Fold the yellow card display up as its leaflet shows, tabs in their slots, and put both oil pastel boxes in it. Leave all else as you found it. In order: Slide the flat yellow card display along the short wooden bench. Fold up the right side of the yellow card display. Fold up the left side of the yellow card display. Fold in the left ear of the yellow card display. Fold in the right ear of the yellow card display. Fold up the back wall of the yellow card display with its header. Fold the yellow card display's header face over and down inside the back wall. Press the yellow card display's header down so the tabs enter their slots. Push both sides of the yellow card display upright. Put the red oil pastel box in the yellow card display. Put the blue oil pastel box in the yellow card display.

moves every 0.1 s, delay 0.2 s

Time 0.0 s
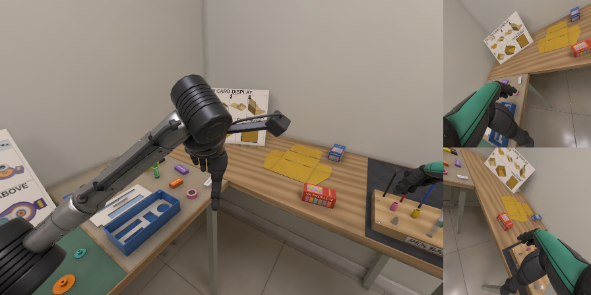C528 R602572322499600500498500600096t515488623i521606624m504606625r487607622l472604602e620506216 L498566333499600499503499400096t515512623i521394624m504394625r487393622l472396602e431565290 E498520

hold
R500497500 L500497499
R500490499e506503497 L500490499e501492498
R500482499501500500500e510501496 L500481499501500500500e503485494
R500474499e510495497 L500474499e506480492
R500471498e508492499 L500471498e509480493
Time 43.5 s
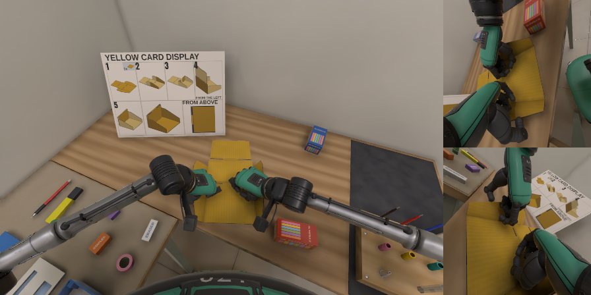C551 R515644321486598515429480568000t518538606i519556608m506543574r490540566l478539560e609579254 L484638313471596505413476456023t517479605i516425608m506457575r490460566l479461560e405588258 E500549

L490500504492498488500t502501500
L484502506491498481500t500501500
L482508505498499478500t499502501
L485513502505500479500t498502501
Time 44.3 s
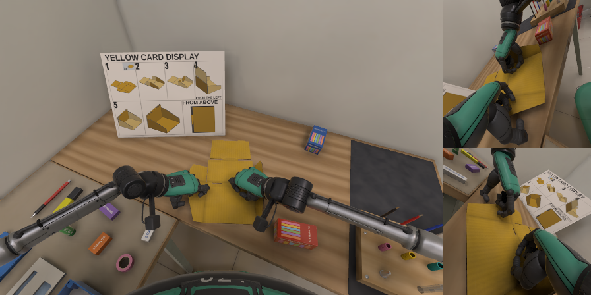C551 R515644321486598515429480568000t518538606i519556608m506543574r490540566l478539560e608579254 L479643314512599506411514456026t516482606i516425608m506457575r490460566l479461560e392581246 E500549

Rt501493505 L509499501503500493500
L510499500502500496500
L509499500
L507496500500500499500t501500500
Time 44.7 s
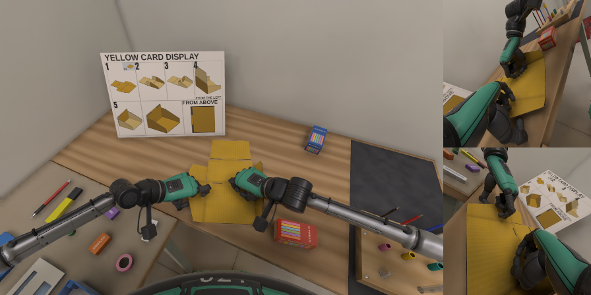C551 R515644321486598515429480568000t518538606i519556608m506543574r490540566l478539560e608579254 L482643314523597512413526457026t516482606i516425608m506457575r490460566l479461560e392581244 E500549

L507492501
L509488501
L512486501
L514487500t499500500i501505500
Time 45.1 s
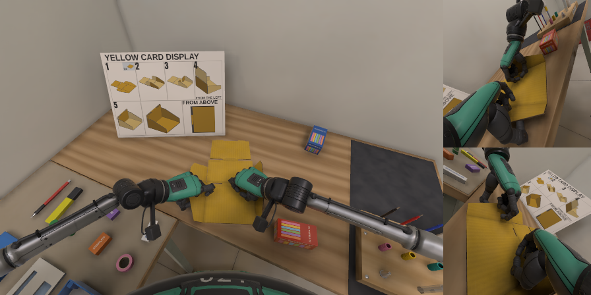C551 R515644321486598515429480568000t518538606i519556608m506543574r490540566l478539560e608579254 L486640314524596512414526457026t517482606i516425608m506457575r490460566l479461560e393582244 E500549

L514489499501500498500t500496500i501504499m500500499l500500499
Rt501493504 L514491498502500495500t501489498i502509497m500500497r500500497l500500497
L514494498504500492500t502481495i502514494l501500497
L514497498505500490500t502481494i502513494m500500497r500500497
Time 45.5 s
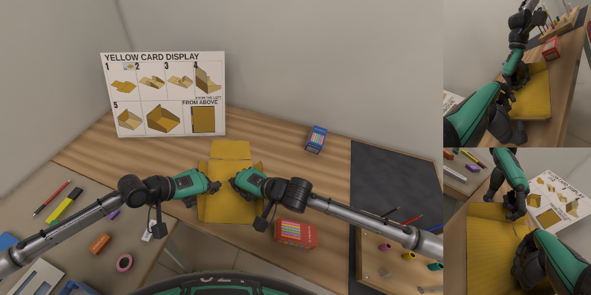C551 R515644321486598514429480568000t517538606i519556608m506543574r490540566l478539560e608579254 L491636313527596513414530458022t515481607i517430606m506457573r490460565l478461559e395584244 E500549

Rt502494505 L515500499505500490500t503483494i502511495m500500497r500500497l501499497
L515504499504500492500t501495499i500501500m500500497r500500497
L515507499503500494500t502493499i501505501m500500497r500500497l500500498
L512508500502500496500t502493499i501507500m500500497r500500497l500500498
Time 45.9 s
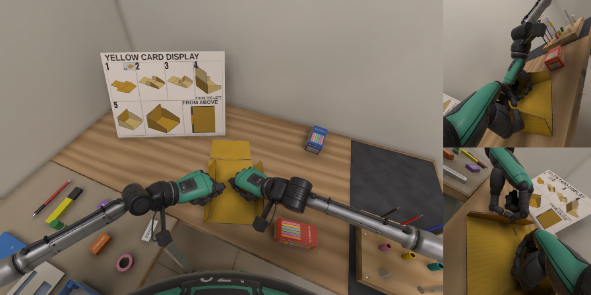C551 R515644321486598514429480568000t517538605i519556608m506543574r490540566l478539560e608579254 L497635313539590519419543460000t518461601i520444601m506457569r490460561l479460555e396585243 E500549

Lt500511506i498493506m500500506r500500505l500501504
Lt499515507m500500506
Lt499517507i498491504m500500506
Lt499515506l500500502
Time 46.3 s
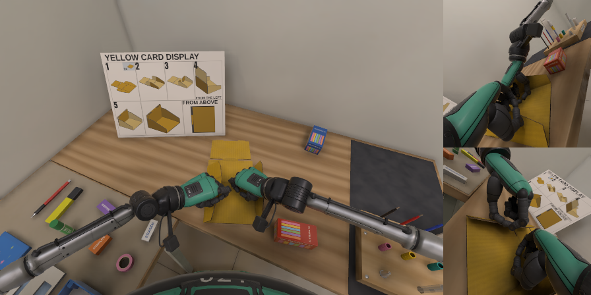C551 R515644321486598514429480568000t517538606i519556608m506543574r490540566l478539560e608579255 L501636313542588521421547461000t518463603i518440607m506457572r491460564l479461557e397586243 E500549

Lt499513505r500500501
R500512499 Lt499512505
L495503500t499511505
L488499500499500500500
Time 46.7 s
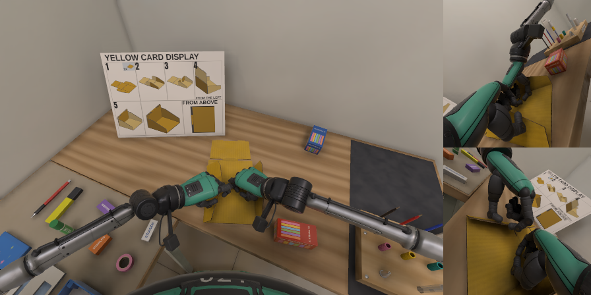C551 R515644321486598515429480568000t517538606i519556608m506543574r490540566l478539560e608580255 L501635313542588521421547461008t518469605i518437608m506457574r490460566l479461559e397586243 E500549

L485490500
Rt502494505 L486479501t500503501
L486478505t500509499i499491500
L482485513t500509499i499490500
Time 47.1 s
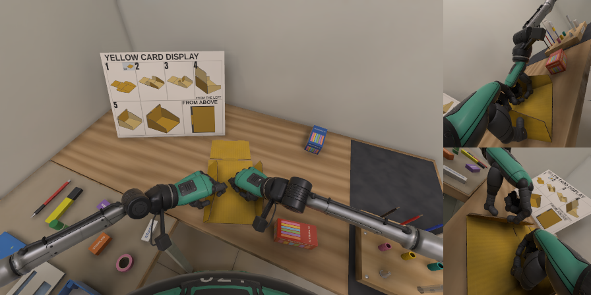C551 R515644321486598514429480568000t517538606i519556608m506543574r490540566l478539560e608579254 L496631312542588520421547461018t516479609i518437608m506457574r490460566l479461559e393582243 E500549

L478492521t500501498i499493500
L477494524499499500500t500499499i499493500
L481492530497496499500t499501502i498492504
L488490538495492499500t498508510i498487512
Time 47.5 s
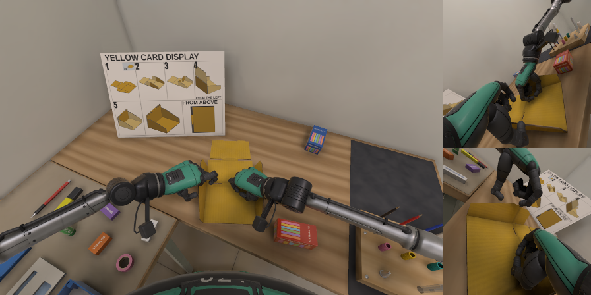C551 R515644321486598514429480568000t517538606i519556608m506543574r490540566l478539560e608579254 L488626319542588520421547460028t516484608i517426608m506457574r490460566l479461559e388576245 E500549

L493488546494489499500t499501501i499497501
L496487549493487499500t499504505i500496505
L497488549492487499500t500504505i501496506
L498491546493488500500t500509511i500490511
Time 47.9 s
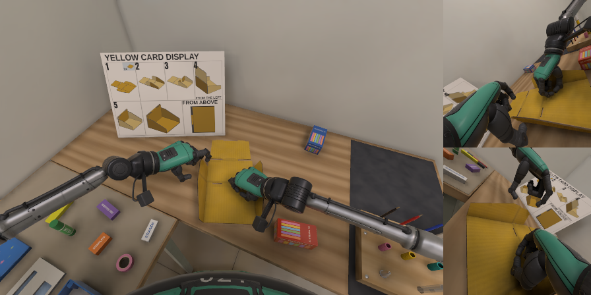C551 R515644321486598514429480568000t517538606i519556608m506543574r490540566l478539560e608579254 L484622335541589519428544446036t515488613i515418614m506457574r490460566l479461559e392578253 E500549

L502501537495491500500t500503504i500498503
L507516523497494500500t500504504i500496503
L511528511t501510502i500491501
L513534504t498515501i500489501
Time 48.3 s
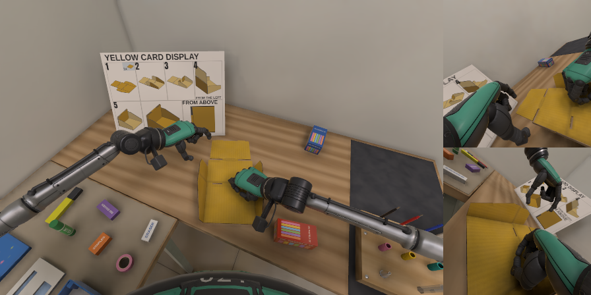C551 R515644321486598514429480568000t517538606i519556608m506543574r490540566l478539560e608580254 L485622350539591517436540434047t515495622i515410624m506457574r490460566l479461559e399582261 E500549

L511528502t501512500i501489499
L506516501t500508499
Li500497499
hold
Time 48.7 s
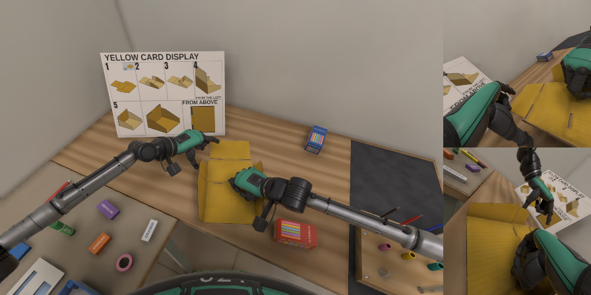C551 R515644321486598514429480568000t517538606i519556608m506543574r490540566l478539560e608579254 L489632351539591517436539434070t516511623i515395624m506457574r490460566l479461559e405586262 E500549

hold
hold
Rt502495506
L500501502
hold
hold
Rt502494505 L499501502
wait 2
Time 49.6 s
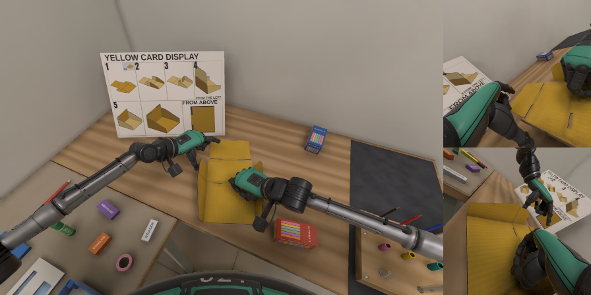C551 R515644321486598514429480568000t518539606i519556608m506543574r490540566l478539560e608579254 L489632351539591517436540434072t515513623i515395623m506457574r490460566l479461559e405586262 E500549

Rt502494505
L506502501
L518505500
L527505500
Rt502494505 L528501500
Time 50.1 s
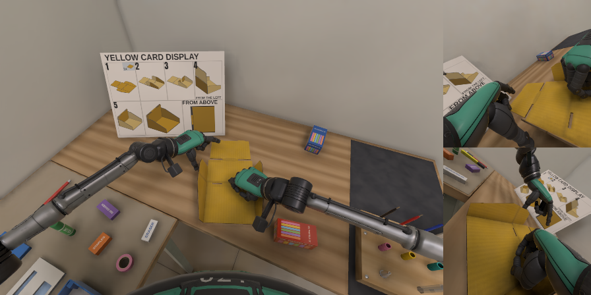C551 R515644321486598515429480568000t518539606i519556608m506543574r490540566l478539560e608579254 L490633351539591517437540434072t515513623i515395623m506457574r490460566l479461559e407587262 E500549

L526498497
L524497492
L522497487t502498501
L519497483
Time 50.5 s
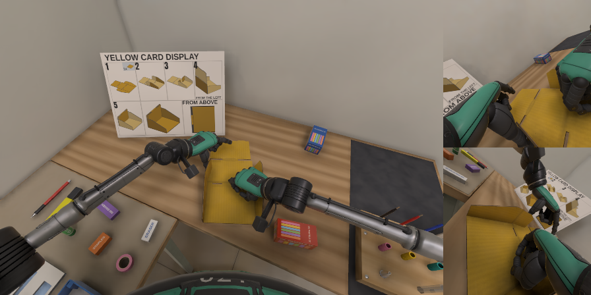C551 R515644321486598514429480568000t517538606i519556608m506543574r490540566l478539560e608579254 L501633350538591517436539434073t513514622i515395623m506457574r490460566l479461559e413591263 E500549

L514499479499499500500t503497501
L509499476t504498501
L503500476
L498502477t504501500
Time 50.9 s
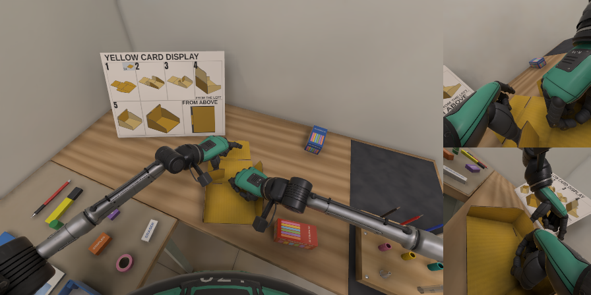C551 R515644321486598514429480568000t518538606i519556608m506543574r490540566l478539560e608579254 L508632342539591517437539433070t513511623i515395623m506457574r490460566l479461559e416594258 E500549

L496503483500500500500
L497502492
Lt501502499
hold
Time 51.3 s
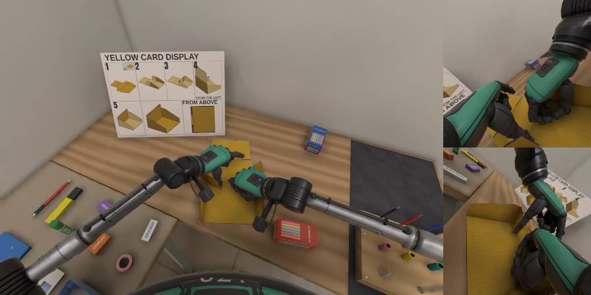C551 R515644321486598515429480568000t518538606i519556608m506543574r490540566l478539560e608579254 L508632334539591517437540433069t517510624i515395623m506457574r490460566l479461559e413595252 E500549

Lt499503499
hold
hold
L502498510t499502499
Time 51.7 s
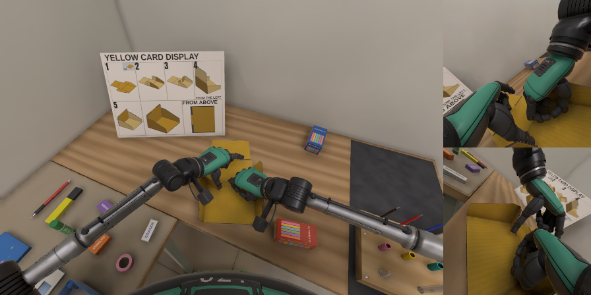C551 R515644321486598514429480568000t518538606i519556608m506543574r490540566l478539560e608579254 L508632334539591517437539433071t517512623i515395623m506457574r490460566l479461559e413595252 E500549

Rt502494504 L506493522t499502499
L506483529
L504473527t499497501i500504501
L497461519t499492502i500508502
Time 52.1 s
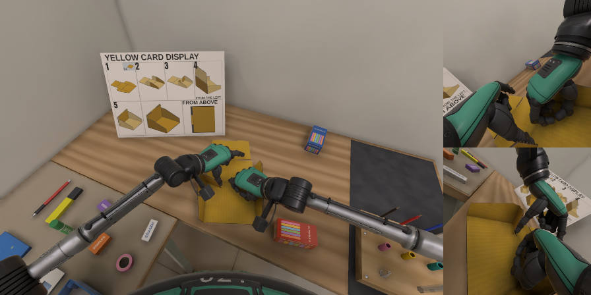C551 R515644321486598515429480568000t517538606i519556608m506543574r490540566l478539560e608580255 L509630339538591517437539433072t516513623i515395623m506457574r490460566l479461559e416595258 E500549

L492451510t500482504i500517504m500500498r500499499l500500499
R501507498 L489458499t501472503i501527503m500500497r500500497l501500497
R501501498t502493505i500502500 L489476489t500499500i500501500m500500501r500500501l500500501
R500488499t502486505i499507500 L489491480t500503498i500497496m500500502l500500501
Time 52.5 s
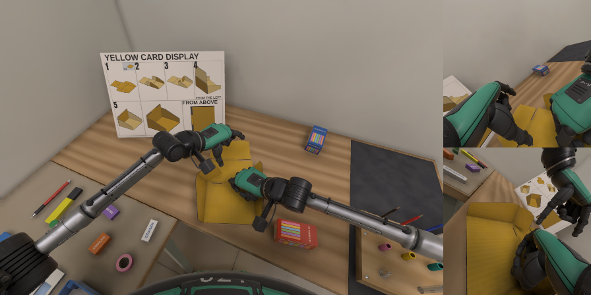C551 R515644321486598514429480568000t517538605i519556608m506543574r490540566l478539560e608579254 L508614345539591517437540433053t515500626i515408627m506457573r490460565l479461559e414591263 E500549

R500474498t502486504i500504500 L489495474t500506497i500496492l500500502
R500469499t500492500i499505500 L490502468500500502500t500502499i500500498
R501476499t498496498i499508500 L490511463500499506500t500499499i500504492
R500483500t497494497i498513500 L490518461500498508500t500495494i500505492
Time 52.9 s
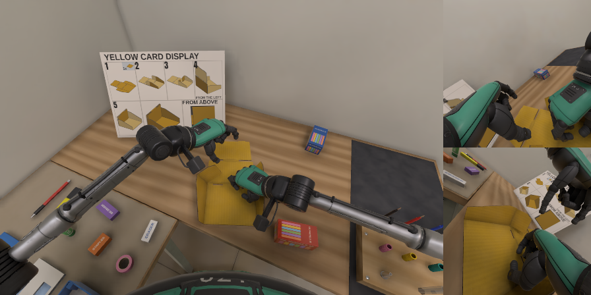C551 R515638320486598514429480568011t520526610i518561608m506543574r490540566l478539560e611577254 L503609336538591517437539433047t515497624i515413622m506457574r491460566l479461560e407591255 E500549

R500485500t497489501i498516502 L490520462500498509500t500494492
R501485501t496486508i498517510 L491520462500498509500t499496493i500504493
R502484501t498486514i499514517 L492520463500498509500t499495491i500504493
R509484507t501485513i499515513 L497521467500499507500t500494491i500504494
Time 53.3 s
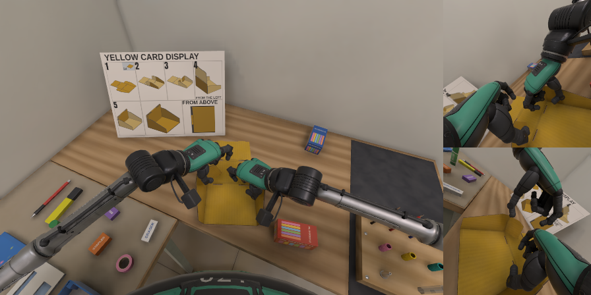C551 R515630320486598514429480568029t517517609i516577610m506543574r490540566l478539560e612574255 L499616321528594519435533432040t515492618i515418614m506457574r491460566l479461560e403591242 E500549

R518483515t503482508i500516506 L503521474500499504500t501495492i501504497
R527483524500500502500t502485502i501514500 L509521480500500502500t501495495i501504499
R531484530500501504500t499491499i501509498 L511522486t501495498i501505501
R529488535501502508500t498495499i500504499 L508520491500500501500t501495499i501504501
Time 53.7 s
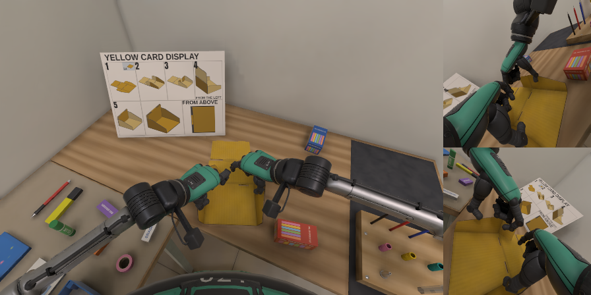C551 R520624324486598515429480568062t517495625i515600625m506543574r490540566l478539560e616568256 L498625309520596520434528430030t516485608i516424607m506457574r491460566l479461560e404592233 E500549

R526493539502502513500 L504518496t501495500i500505501
R521499539502503515500 L501515498i500505500
R516503536502503515500 L500515500t500497500i500505500
R507512526502503511500e494502512 L500514500i501506500
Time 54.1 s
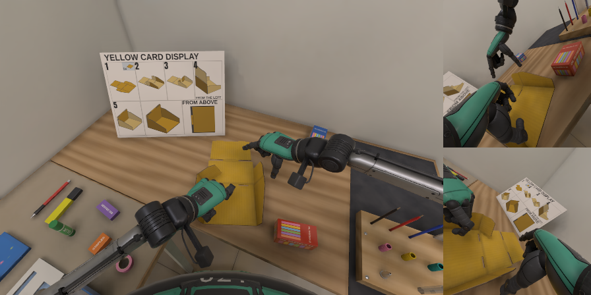C551 R531620339473595517434469569072t516488623i515606623m506543574r490540566l478539560e619562258 L501632305519596520433527430021t517479607i517430608m506457574r491460566l479461560e406594230 E500549

R498522515 L500514500t501497500i501505500
R490530506 L500513499t501496500i501506500
R486532502500500501500 L500513499t500496500i500505500
R490524501 L500509500t500496500i500505500
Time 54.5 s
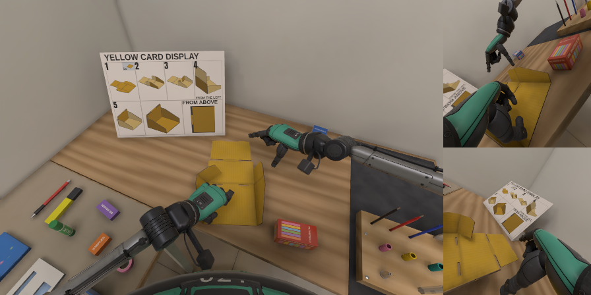C551 R533626348463591520441460570072t515488623i515606624m506543574r490540566l478539560e615565262 L501638305519596520433527431014t517476607i518436608m506457574r491460566l479461560e407594229 E500549

Lt500496500i500505500
R500502501 Lt500496500
Lt500496500
Lt500496500
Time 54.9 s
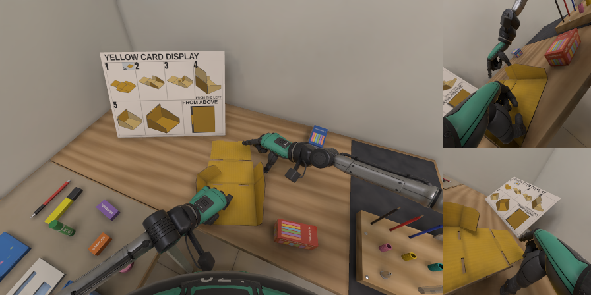C551 R530633348462590520442460571072t515488623i515606624m506543574r490540566l478539560e612569263 L501641305519596519433527430006t517470607i518443608m506457574r491460566l479461560e408595228 E500549

Lt500496500
Lt500496499
L500499499t500496499
Lt501497498i501505498m500500498r500500498l500500499
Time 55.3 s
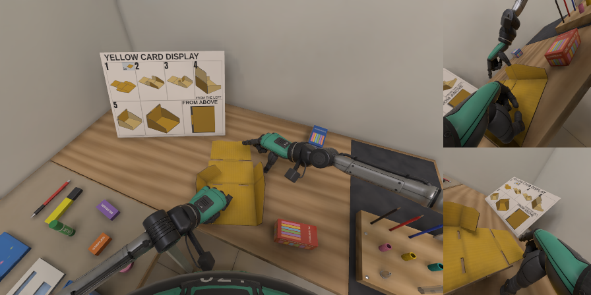C551 R530634349462590520442460570072t515488623i515606624m506543574r490540566l478539560e612569263 L501641305519596520433527430000t517465607i518444608m506457574r491460566l479461560e408595228 E500549

Lt500501500i500501499m500500499r500500499
Lt500501500i500501499m500499500l501500500
Lt500499501i500498501r500500501l500500501
L499501500m500500501
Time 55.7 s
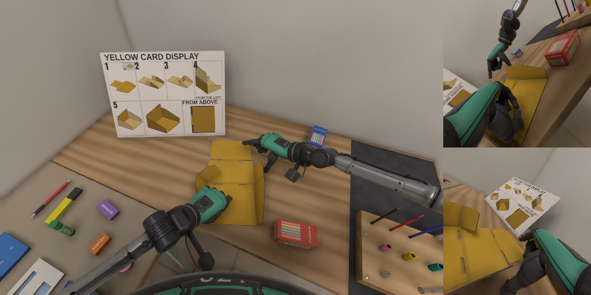C551 R530634349462590520442460570072t515488623i515606624m506543574r490540566l478539560e612569263 L501641305519596520433527430000t517464606i519445607m507456574r491460565l479461559e408595228 E500549

L498505499
L498508499500501499500
L498509499
L499508500
L500509500
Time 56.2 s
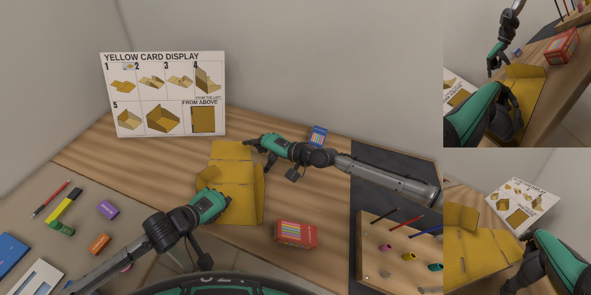C551 R530634349462590520442460570072t515488623i515606624m506543574r490540566l478539560e612569263 L500643305520596519433528431000t518462606i519444608m507457574r491460566l478461560e407594228 E500549

R500500500 L500510501
Lt500501501
Lt500502502
hold
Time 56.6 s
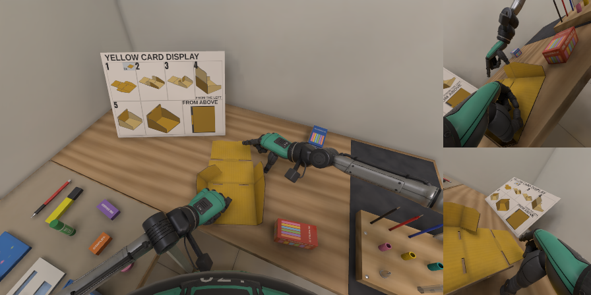C551 R530633349462590520441460570072t515488623i515606624m506543574r490540566l478539560e612569264 L500644305520596519433528431000t517460605i519444608m507457574r491460566l478461560e407594229 E500549

hold
R487502503 Lt500503502
R474503504499500499500 L500511501
R468501503
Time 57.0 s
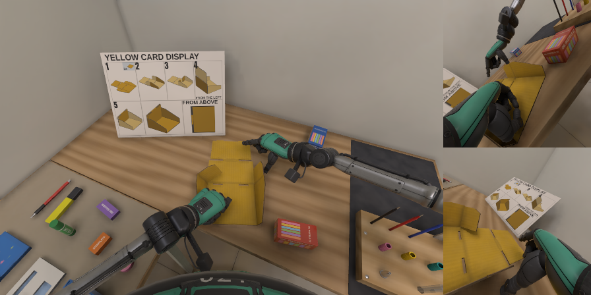C551 R529633349462590520442460570072t515488623i515606624m506543574r490540566l478539560e612569264 L500644305519596519433527431000t517461605i519444608m507457574r491460566l478461560e407594229 E500549

R472498502 L499512500
R475497497 Lt501503503
R476497492 L499511500
R479497486
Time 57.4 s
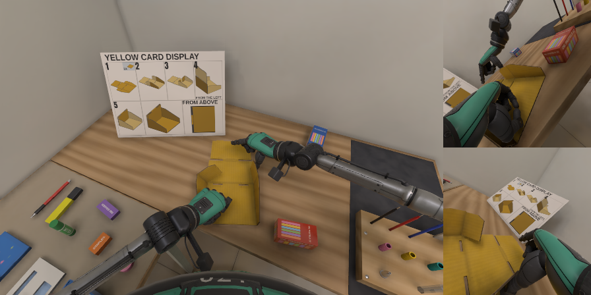C551 R518633349463591519441461571073t514487623i515606624m506543574r490540566l478539560e605576266 L500644305519596519433527431000t517461605i519444608m507457574r491460566l478461560e408594229 E500549

R482498482
R487498478t504501500
R492499476
R498501476t504500500
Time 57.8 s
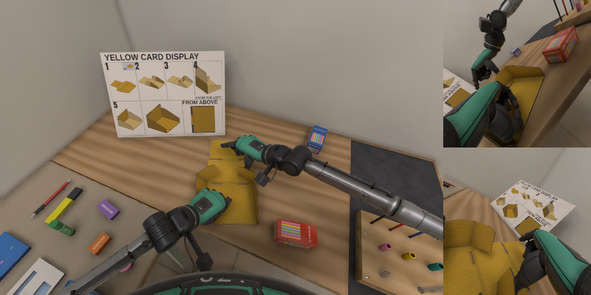C551 R509632343462591519441461570072t513488623i515606624m506543574r490540566l478539560e603582261 L500644305519596519433527431000t517461606i519444608m507457574r491460566l478461560e407594229 E500549

R502502479
R503502487t502498500 Lt500504503
Rt501498499 Lt500505503
Rt500498499
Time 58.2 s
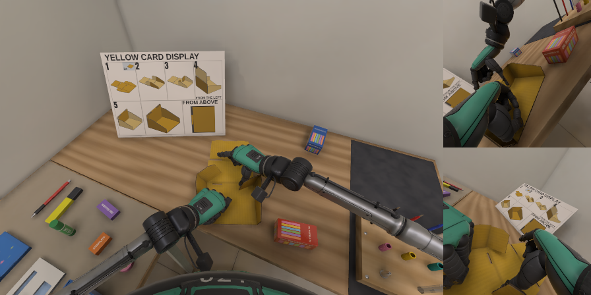C551 R509632334463591519441461571070t517489623i515606624m506543574r490540566l478539560e604584254 L500644305519596519433527431000t517461606i519444608m507457574r491460566l478461560e407594229 E500549

R500501501
Rt501499499
Lt501505503
Rt502500499
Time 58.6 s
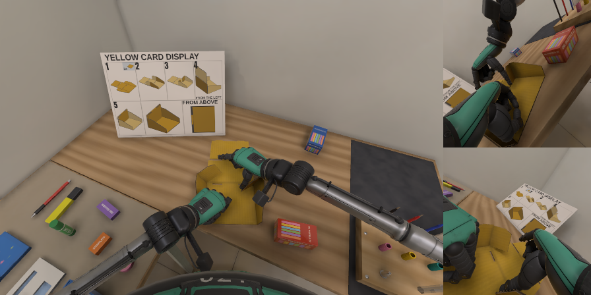C551 R509632333463591519441461571071t517488623i515606624m506543574r490540566l478539560e604584254 L500644305519596519433527431000t517461606i519444608m507457574r491460566l478461560e407594229 E500549

R501501502t499501500
Rt498503501
Rt499502501
Rt498501500 Lt501506503
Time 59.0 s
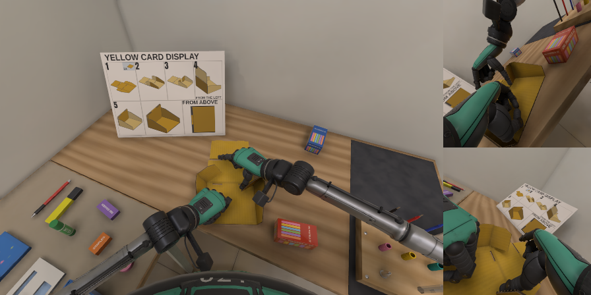C551 R509633333462591519441461571070t518490622i515606624m506543574r490540566l478539560e604583254 L500644305519596519433527431000t518461606i519444608m507457574r491460566l478461560e407594229 E500549

Rt502500500
Rt499499499
R500500502t500499499
R497496512t502499500
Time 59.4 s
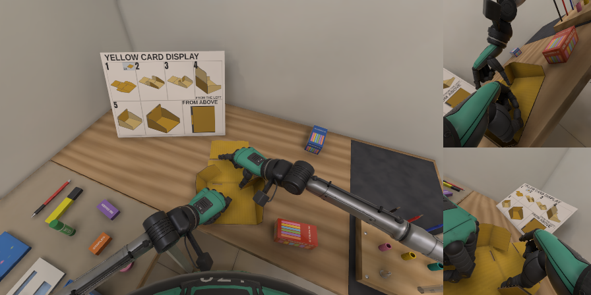C551 R509633334463591519441461571067t517493623i515606624m506543574r490540566l478539560e604583254 L500644305519596519433527431000t518462606i519444608m507457574r491460566l478461560e407594229 E500549

R494490523501501499500
R495480527t500499500
R498470524t499505503i500498501
R504458516t498506502i500493502
